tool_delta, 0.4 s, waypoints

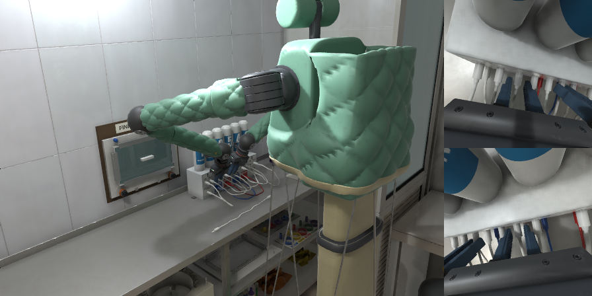R 21 773 1908, -43 89 17, 70 21 68, 24. L -52 775 1828, -15 89 43, 71 -21 67, 24. Base. Camera 880, -1 31 95, 100 4 0

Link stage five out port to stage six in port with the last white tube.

R502504470496501507500 L501489468505502493500
